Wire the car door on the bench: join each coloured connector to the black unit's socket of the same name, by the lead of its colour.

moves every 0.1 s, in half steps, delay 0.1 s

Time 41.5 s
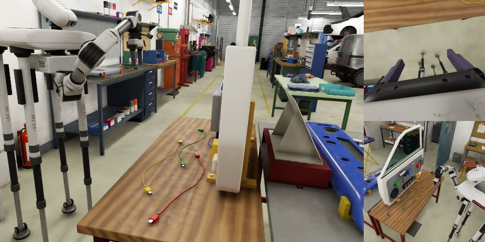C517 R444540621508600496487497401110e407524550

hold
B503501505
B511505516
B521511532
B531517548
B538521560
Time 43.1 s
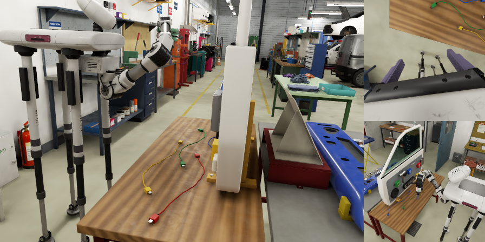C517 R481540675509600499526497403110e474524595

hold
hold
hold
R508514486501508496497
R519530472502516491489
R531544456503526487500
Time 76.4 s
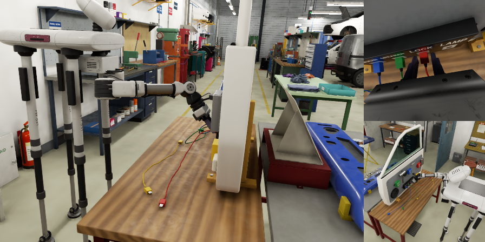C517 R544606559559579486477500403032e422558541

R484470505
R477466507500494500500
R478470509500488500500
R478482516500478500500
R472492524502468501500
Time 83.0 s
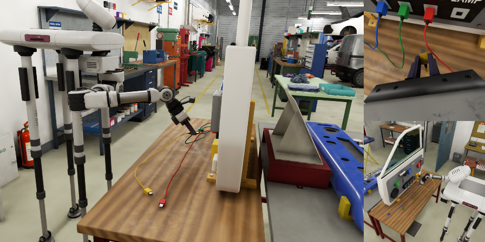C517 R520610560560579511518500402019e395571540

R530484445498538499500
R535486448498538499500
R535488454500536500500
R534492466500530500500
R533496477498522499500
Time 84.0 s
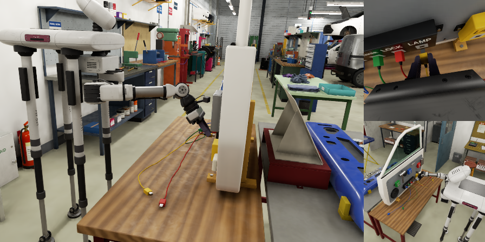C517 R536606544559579486477500403019e411562540

hold
R500500500
R504500498
R507500498
R511502499
R512500497
R511500496
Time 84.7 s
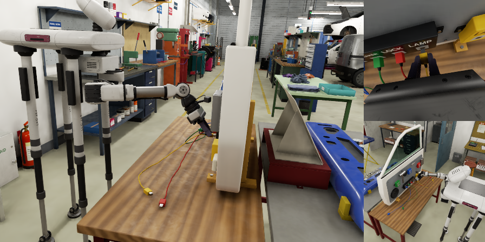C517 R537606544559579486477500403019e412562540

R510500497
R512500497
R515500497
R516500495
R519500495498500499500
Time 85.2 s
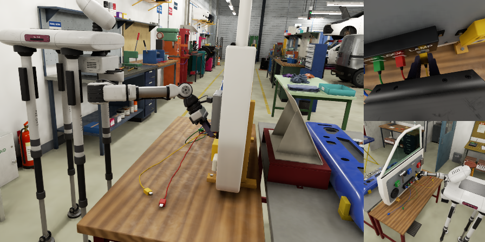C517 R539606543558580486477500403019e415562540

R522500494
R525500494
R525500494
hold
R522500494
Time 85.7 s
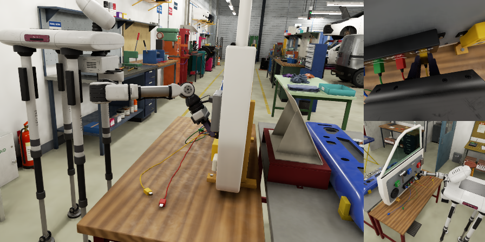C517 R541606543557581486477500403019e417562540

R519500495
R514500495
R510500497
R506500499
R500500500
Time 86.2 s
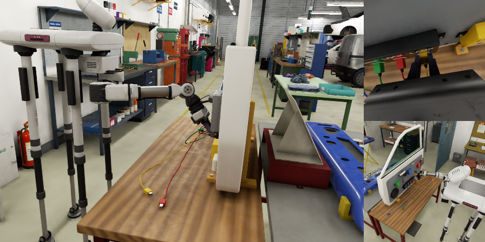C517 R541606543558581486477500403019e417562540

R499500502
hold
hold
R499500502500500500513
hold
R500500500
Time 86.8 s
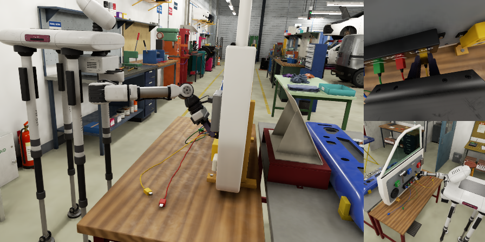C517 R541606543559579486477499403019e416562540

hold
hold
hold
R493490502
R484472505
R473464499500502500500
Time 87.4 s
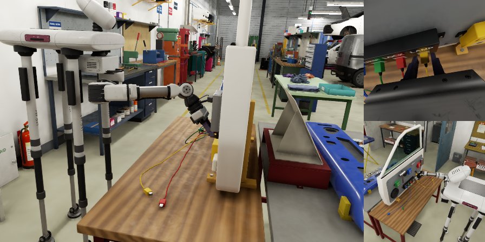C517 R540605543559580486477500403032e415562540

R466470489500508500500
R455490470500512500500
R439508448500518500500
R428522430500520500500
R423532423500520500500
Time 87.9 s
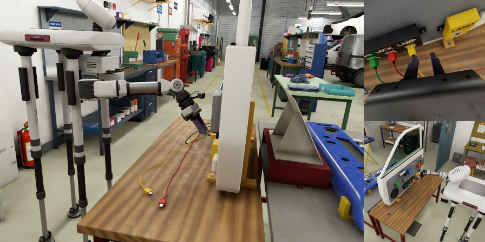C517 R526602533557579478465499406032e402560540

R422536420500520500500
R422536420500522500500
R422534420500522500500
R422534420500520500500
R422530420500520500500
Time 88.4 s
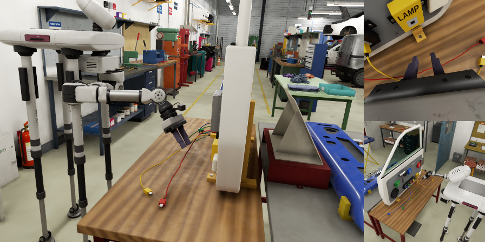C517 R508610514553579469450500413032e388564541

R420528421500522500500
R420530421500522500500
R420528421500520500500
R420528421500520500500
R418530422499522502500
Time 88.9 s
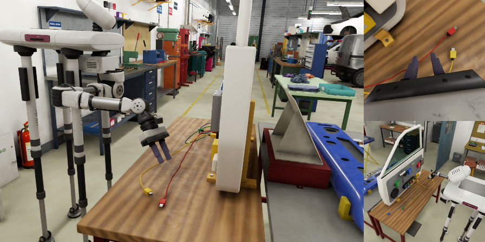C517 R488618492546579460435500424032e375569545

R429534428499522502500
R445536440500520500500
R466540459500514500500
R487538477500508500500
R500528490
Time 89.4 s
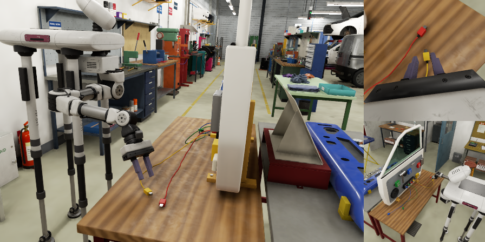C517 R474627477539579453423500436032e370574547

R502514497
hold
hold
R505518496500502500500
R509536492500504500500
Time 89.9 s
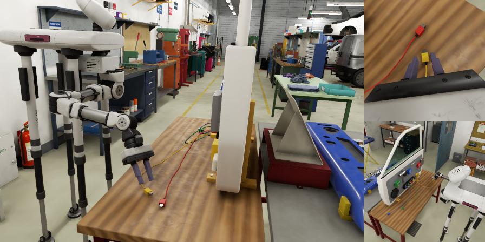C517 R474630476539579453423500436032e371576546

R509544492500504500500
R506536495
R500520497
R500506500
hold
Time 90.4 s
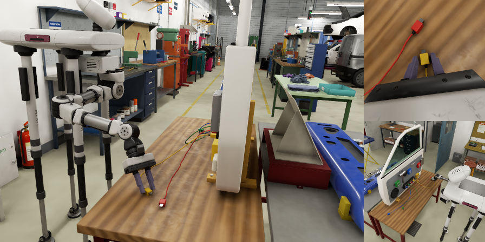C517 R475638475538579452422500438032e374581546

R500500500500500500468
hold
R500500500
hold
hold
hold
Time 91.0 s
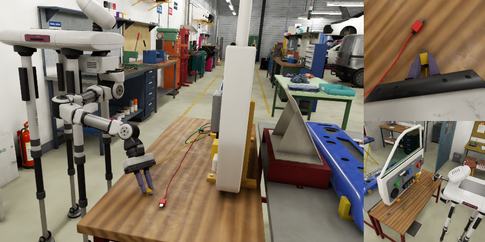C517 R475638475538579452422500438019e374581546

R500496500
R502480501500498500500
R505462504500496500500
R521454516500488500500
R542454530500480500500
R566458546500472500500
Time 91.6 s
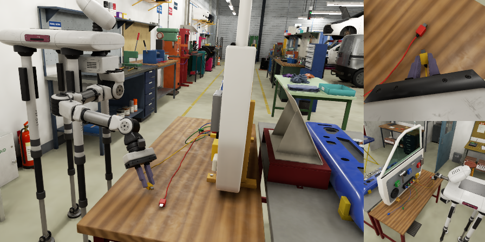C517 R477632476540579454424500435019e374577545

R582462558500468500500
R588464565500466500500
R588462565500466500500
R586460566500466500500
R584458567500466500500
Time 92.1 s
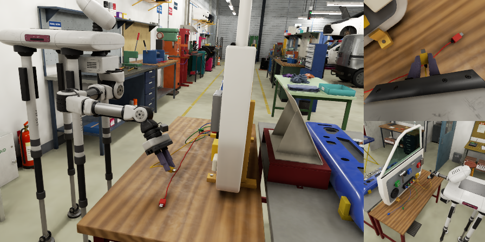C517 R497622491551579466445500417019e382573542

R583458566500466500500
R584460562501466498500
R577470544501470498500
R571480526500478500500
R557490508500488500500
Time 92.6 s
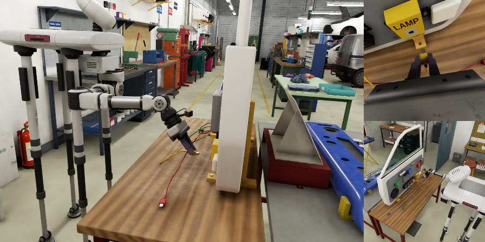C517 R518612507558579483472500404019e396570540

R542496497
R523500493
hold
hold
hold
